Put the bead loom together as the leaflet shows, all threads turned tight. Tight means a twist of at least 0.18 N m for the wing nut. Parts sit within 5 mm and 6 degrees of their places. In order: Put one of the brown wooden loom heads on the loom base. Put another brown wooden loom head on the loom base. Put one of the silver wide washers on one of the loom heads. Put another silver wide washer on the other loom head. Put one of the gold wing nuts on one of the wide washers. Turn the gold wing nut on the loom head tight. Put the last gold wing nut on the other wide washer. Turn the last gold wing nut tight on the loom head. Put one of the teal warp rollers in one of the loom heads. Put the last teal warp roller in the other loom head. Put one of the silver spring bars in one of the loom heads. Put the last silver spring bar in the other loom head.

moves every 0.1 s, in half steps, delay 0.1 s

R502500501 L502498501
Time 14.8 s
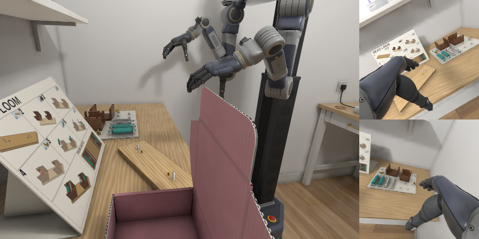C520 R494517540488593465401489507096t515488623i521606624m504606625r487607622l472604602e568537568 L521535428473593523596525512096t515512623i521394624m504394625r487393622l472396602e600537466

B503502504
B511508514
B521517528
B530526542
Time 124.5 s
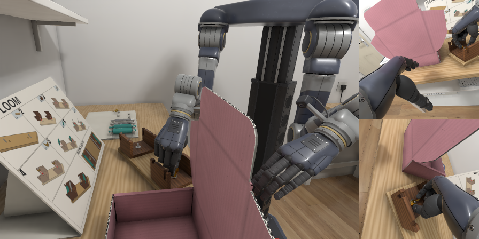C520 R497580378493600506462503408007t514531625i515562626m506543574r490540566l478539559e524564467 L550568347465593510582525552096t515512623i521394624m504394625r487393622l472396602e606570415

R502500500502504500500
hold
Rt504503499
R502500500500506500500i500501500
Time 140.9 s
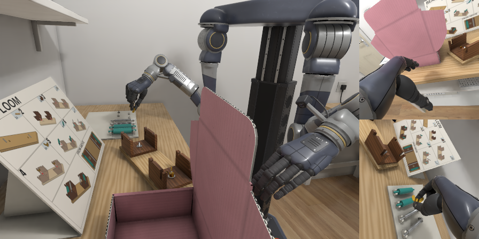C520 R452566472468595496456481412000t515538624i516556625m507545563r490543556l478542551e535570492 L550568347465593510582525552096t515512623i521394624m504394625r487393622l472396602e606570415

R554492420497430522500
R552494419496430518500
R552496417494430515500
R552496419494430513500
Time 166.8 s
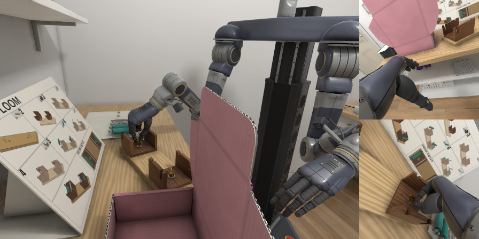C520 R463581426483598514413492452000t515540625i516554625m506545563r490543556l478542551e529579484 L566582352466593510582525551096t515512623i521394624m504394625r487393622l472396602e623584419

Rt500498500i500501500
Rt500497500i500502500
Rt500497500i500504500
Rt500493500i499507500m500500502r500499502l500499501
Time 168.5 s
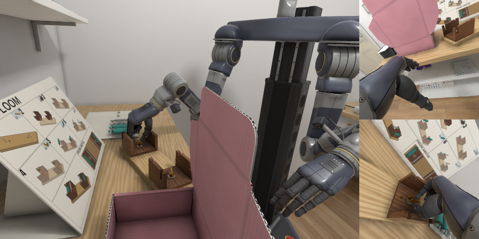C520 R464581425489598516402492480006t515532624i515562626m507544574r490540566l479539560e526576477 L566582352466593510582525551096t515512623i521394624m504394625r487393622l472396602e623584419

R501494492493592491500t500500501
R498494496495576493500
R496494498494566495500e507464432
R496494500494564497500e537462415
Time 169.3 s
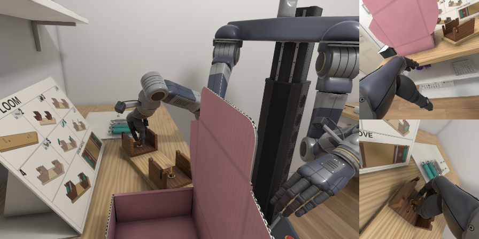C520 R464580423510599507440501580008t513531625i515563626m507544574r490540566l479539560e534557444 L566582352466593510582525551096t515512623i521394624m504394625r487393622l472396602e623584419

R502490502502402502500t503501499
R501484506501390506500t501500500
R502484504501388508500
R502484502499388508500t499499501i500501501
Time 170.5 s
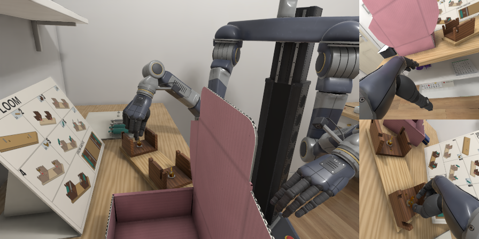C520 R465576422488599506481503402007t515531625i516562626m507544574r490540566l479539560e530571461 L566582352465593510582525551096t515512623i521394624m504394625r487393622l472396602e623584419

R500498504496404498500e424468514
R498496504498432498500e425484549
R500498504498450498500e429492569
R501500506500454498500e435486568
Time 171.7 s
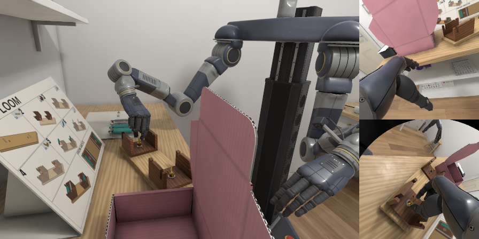C520 R465577423492599491574500432007t515531625i516562626m507544574r490540566l479539560e501562479 L566582352466593510582525551096t515512623i521394624m504394625r487393622l472396602e623584419

R504506500500588502500
R504500500502608502500
R502500498502612500500
R500500498504612498500
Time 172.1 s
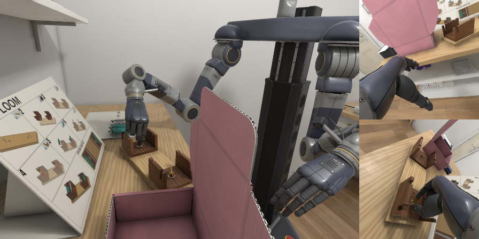C520 R465580423488599498526501404007t514531625i516563626m507544574r490540566l479539560e512571483 L566582352466593510582525551096t515512623i521394624m504394625r487393622l472396602e623584419

R500500498506610499500i499499499
R500500498502612502500
R500498500495612506500t502501499e540512480
R500498502493612509500
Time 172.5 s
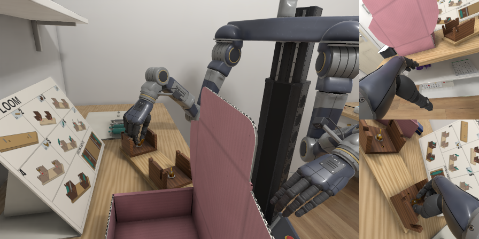C520 R465580423492599510445504417007t514531625i515563625m507544574r490540566l479539560e523577483 L566582352466593510582525551096t515512623i521394624m504394625r487393622l472396602e623584419

R500500502495612510500m499500500
R498500500500612504500
R498498500500608498500t501505499i501495499m500500499r500500499l500500499
R498498502500590498500t501508498i501492498m500500497r500500497l501500497
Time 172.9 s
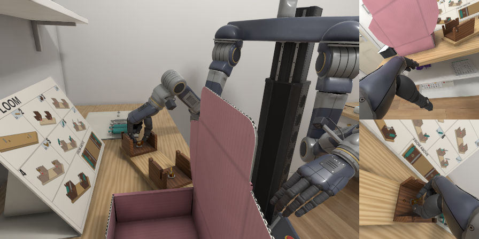C520 R465580423496599511401497486007t515531624i515562625m506544574r490540566l479539560e526576475 L566582352466593510582525551096t515512623i521394624m504394625r487393622l472396602e623584419

R500498502500570498500
R500498502500562496500t501507498m500500497r500500497l501501497
R498496504500562496500t501502500i500501500m500500497r500500497l500500497e511464435
R496496504500564498500t501500500m500500497r500500497l500500498e539456416
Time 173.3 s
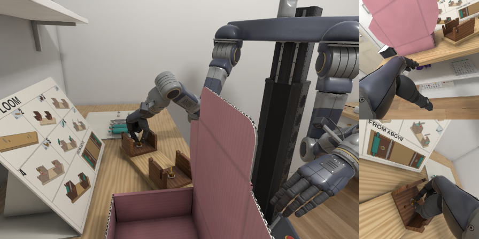C520 R465580423504599511410499544000t515535623i516557624m506544571r490540563l479539557e523569463 L566582352466593510582525551096t515512623i521394624m504394625r487393622l472396602e623584419

R500500502500566500500m500500497r500501498l500501499e545442410
R502500500500556500500e540438422
R504498498500492500500t502500501i500502501m500499500r500501500e550482465
R502494500500424500500i500501501m500500501r500500501l500500501e554538520
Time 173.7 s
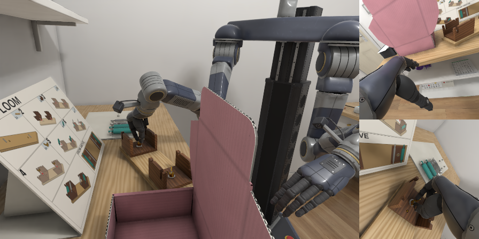C520 R464580423510599507440500580001t514535623i516558624m506544568r490541560l479540554e532558445 L566582352466593510582525551096t515512623i521394624m504394625r487393622l472396602e623584419

R502490502502394502500
R504486502501388506500t500497501i499503501m500500506r500499506l500499505
R504484502501388506500
R504484502499388506500t500497500m500499504l500499503
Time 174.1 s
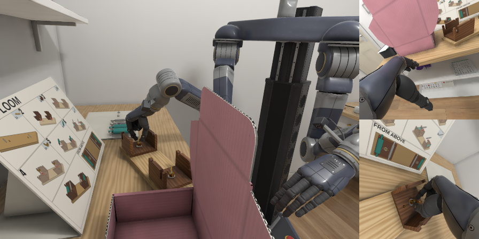C520 R465578423500599512401498512003t515534624i516561625m506543572r491540564l479539558e542571457 L566582352465593510582525551096t515512623i521394624m504394625r487393622l472396602e623584419

R502490502500388498500m500500501
R500494502505388492500
R500496502505390490500
R502498502505390492500
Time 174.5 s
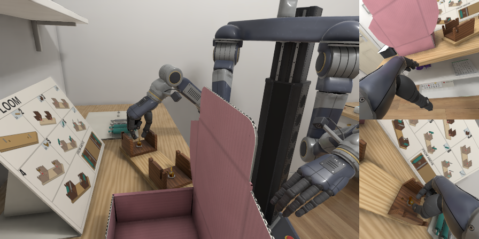C520 R465576423492599511425502434006t515531624i515562626m506543574r491540566l479539559e537574463 L566582352465593510582525551096t515512623i521394624m504394625r487393622l472396602e623584419

R502500504500388496500e444480492
R502500504494388499500
R502498504492388499500
R501498506494392497500
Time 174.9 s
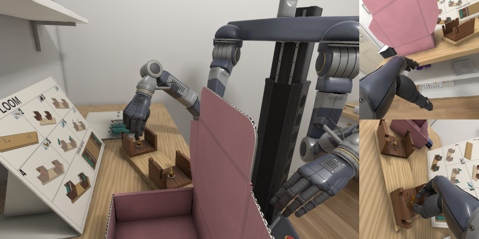C520 R465576423488599504489503401006t515531624i515562626m506543574r491540566l479539559e528571462 L566582352465593510582525551096t515512623i521394624m504394625r487393622l472396602e623584419

R500496504496414498500e425474523
R500496504498440500500e428488555
R501500506500454498500e433490566
R502500504500456498500e440482560
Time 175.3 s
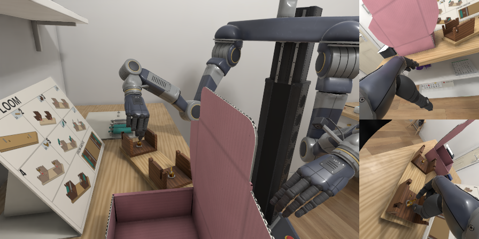C520 R465575423489599493556500417006t515531624i515562626m506543574r491540566l479539559e509565472 L566582352466593510582525551096t515512623i521394624m504394625r487393622l472396602e623584419

R500500504500460498500e447476547
R500500504500476498500
hold
hold
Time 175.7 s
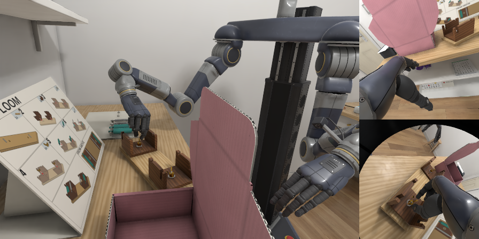C520 R465576423492599491573500432006t515531624i515562626m506543574r491540566l479539559e502562478 L566582352466593510582525551096t515512623i521394624m504394625r487393622l472396602e623584419

R502516500500500500500e498504516
R502530500500508500500e503512526
R502522502500548500500e529534527
R502506500500588500500
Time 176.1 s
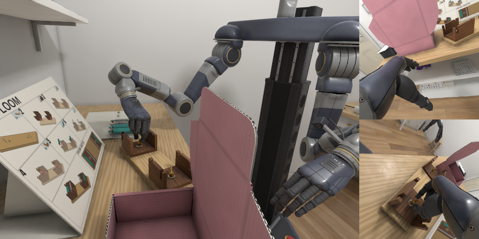C520 R465579423492599491572500431006t515531624i515562626m506543574r491540566l479539559e502563480 L566582352466593510582525551096t515512623i521394624m504394625r487393622l472396602e623584419

R502500498502608500500
R502498498504612502500
R500498498506612501500
R500500498506610499500i500500499
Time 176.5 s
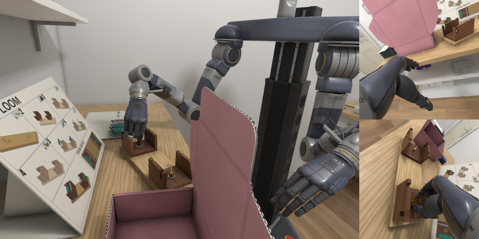C520 R465580423488599501505502400007t514531624i515562626m506543574r491540566l479539559e515574484 L566582352466593510582525551096t515512623i521394624m504394625r487393622l472396602e623584419

R500500498500612502500
R500498500495612506500e542512480
R500498502495612510500
R500500500495612510500i499499500
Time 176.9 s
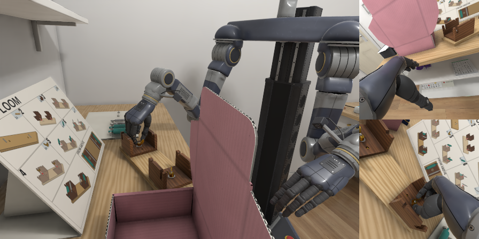C520 R465580423493599510429502430007t514531624i516563625m506543574r491540566l479539559e525578482 L566582352466593510582525551096t515512623i521394624m504394625r487393622l472396602e623584419

R498500500497612506500
R498498500500608500500t502501500
R498498502502590496500
R500498502500570496500
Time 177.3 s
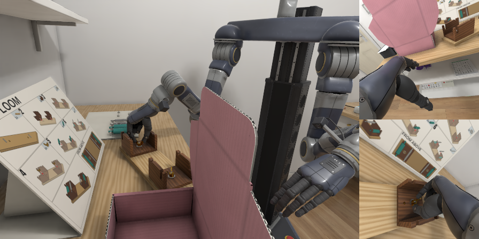C520 R464580423498599511400497506007t514531624i515562625m506543574r491540566l479539559e525574471 L566582352466593510582525551096t515512623i521394624m504394625r487393622l472396602e623584419

R500498502500562496500t502502500
R498498504500560498500e510464437
R498498504498564498500t502502500e541458416
R500500502500568498500t502504500e546444408
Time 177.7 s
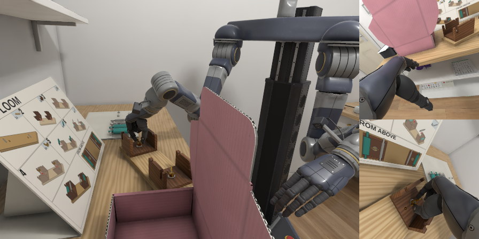C520 R464580423506599510416499554008t515530625i515562625m506543574r491540566l479539559e524567459 L566582352466593510582525551096t515512623i521394624m504394625r487393622l472396602e623584419

R502500500502556500500e540438420
R502496500500492500500e550482465
R502494502500424500500e552538519
R502490504502394504500
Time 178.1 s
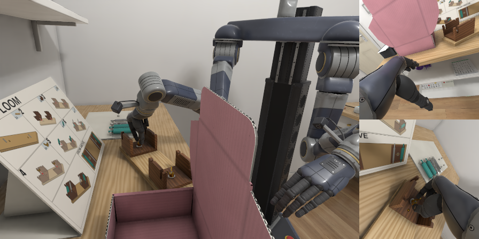C520 R465580423509599508427501569005t516532625i515562625m506543574r491540566l479539559e538561446 L566582352466593510583525551096t515512623i521394624m504394625r487393622l472396602e623584419

R504484502501388506500t500500499
R506484501501388506500t499499499
R504486500502388504500t499498500
R502490502500388498500
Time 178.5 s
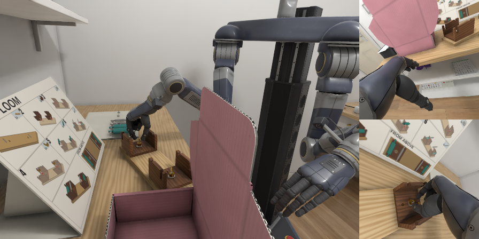C520 R465577423498599512400498502004t516533624i515562625m506543574r491540566l479539559e542571457 L566582352465593510582525551096t515512623i521394624m504394625r487393622l472396602e623584419

R502494502503390492500
R500498502505390490500
R500498502507388493500
R502498504500388496500
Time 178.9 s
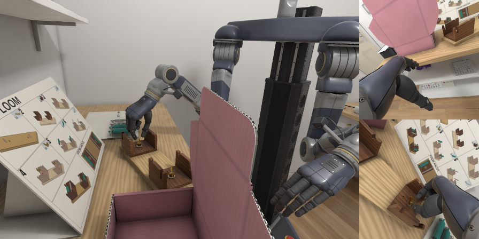C520 R465576423492599511432502426006t516531625i515562625m506543574r491540566l479539559e537574463 L566582352465593510582525551096t515512623i521394624m504394625r487393622l472396602e623584419

R504500504494388499500e442476494
R501500506492388499500
R502498504494392497500
R500496504498416498500e428472519
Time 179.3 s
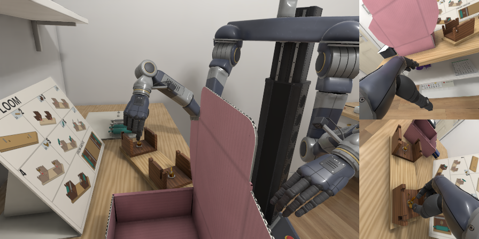C520 R465576423487599500511502401006t516531625i515562625m506543574r491540566l479539559e524569462 L566582352465593510582525551096t515512623i521394624m504394625r487393622l472396602e623584419

R500496504498442498500e432488551
R502500504500454498500e435492566
R502500504500458498500e440484560
R500500504500460498500e447478549
